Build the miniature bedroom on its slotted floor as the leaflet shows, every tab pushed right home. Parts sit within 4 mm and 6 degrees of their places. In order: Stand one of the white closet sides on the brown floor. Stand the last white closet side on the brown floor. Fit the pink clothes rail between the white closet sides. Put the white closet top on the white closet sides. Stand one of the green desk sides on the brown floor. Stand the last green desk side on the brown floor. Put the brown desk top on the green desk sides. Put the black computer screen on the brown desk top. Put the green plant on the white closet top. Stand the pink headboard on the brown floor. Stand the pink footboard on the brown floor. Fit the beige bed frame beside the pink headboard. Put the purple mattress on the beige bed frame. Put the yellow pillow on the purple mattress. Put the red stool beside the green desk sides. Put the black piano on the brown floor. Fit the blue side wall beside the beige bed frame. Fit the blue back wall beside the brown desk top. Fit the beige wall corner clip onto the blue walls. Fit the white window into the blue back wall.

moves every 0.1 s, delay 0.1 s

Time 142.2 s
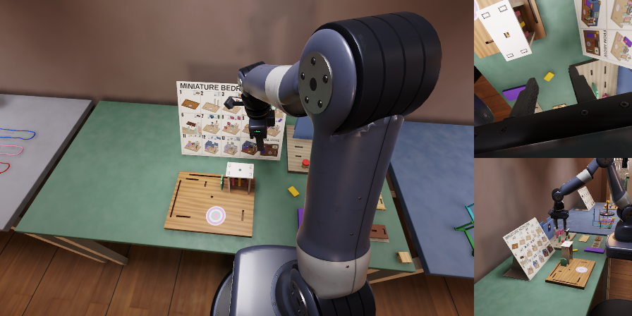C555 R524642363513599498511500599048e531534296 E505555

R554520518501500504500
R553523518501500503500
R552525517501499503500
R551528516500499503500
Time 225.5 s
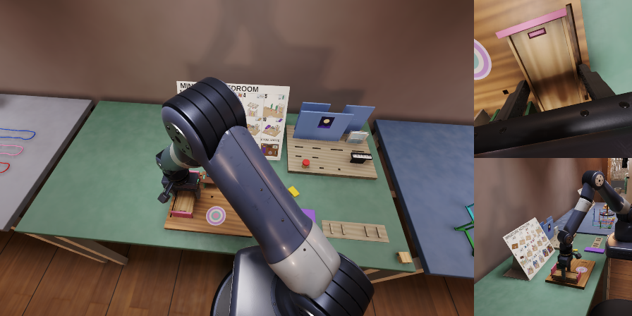C555 R453688337500600500401500510076e488558304 E505555

R503483499
R513481495500503500500
R525481491500506500500
R540483487500510500500
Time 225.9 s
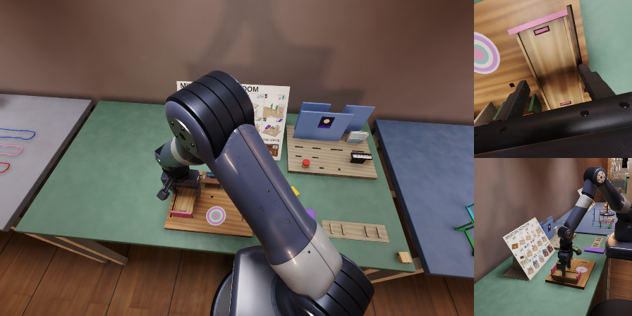C555 R456681336500600500401500513076e493551301 E505555

R552485483500514500500
R559489482500517500500
R561492482500518500500
R561495483500518500500
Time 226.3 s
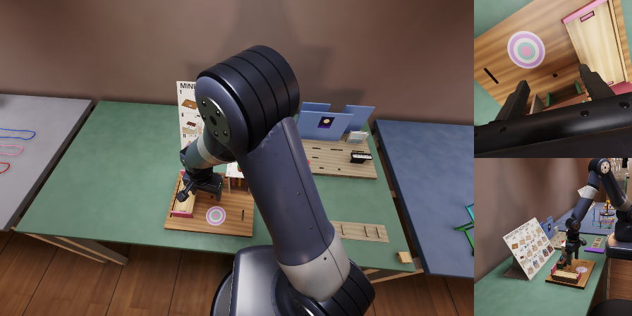C555 R482675328499600500407499538076e507540297 E505555

R561497484500518499500
R562499485499519499500
R562501486499519500500
R562503487500519500500
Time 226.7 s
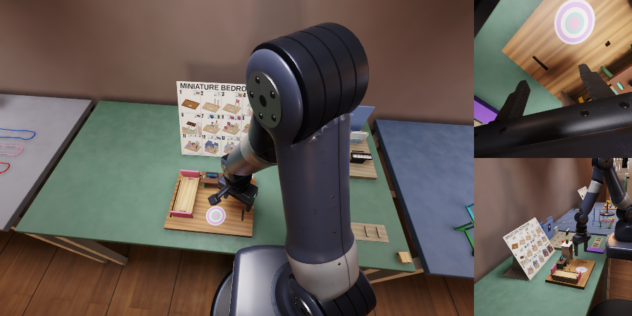C555 R505674322499600500420499560076e521535296 E505555

R562504488500519499500
R562505488500520499500
R562506489500520499500
R562508490500521499500
